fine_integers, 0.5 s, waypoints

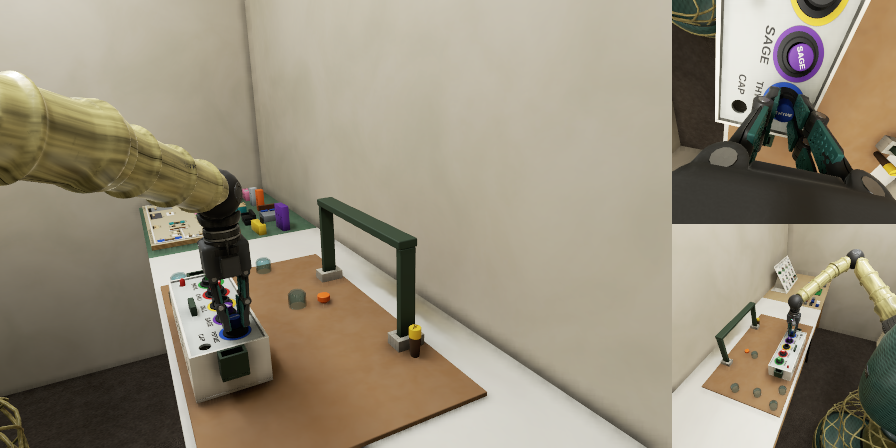R 613 -314 136, 1 -2 -100, 100 -7 1, 21. Base. Camera 435 -1068 538, 45 84 -30, 87 -48 -5
61347,-31393,13576,22808,21310,-77,2142,0,0,0

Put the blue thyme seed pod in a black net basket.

61376,-31342,13348,22804,21309,-56,3696,7,1,0
